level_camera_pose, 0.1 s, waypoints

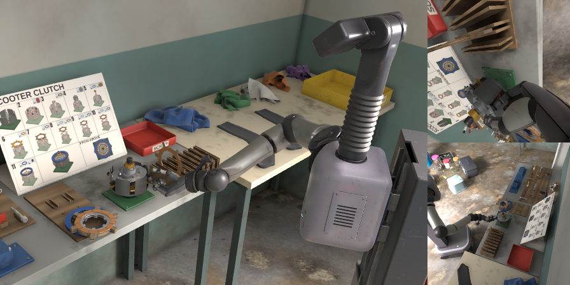R -106 824 1318, -92 -33 20, -32 94 7, 11, tips 13 23 105, 12 56 105, 5 36 62, -8 34 56. Base. Camera 919, 5 47 88, 100 -10 0
R473706580408467520468594507011t500500500i500500500m500500500r500500500 B500500500

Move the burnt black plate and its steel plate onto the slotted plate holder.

R471706580404483521484599504013i500504501m501500500r500499500
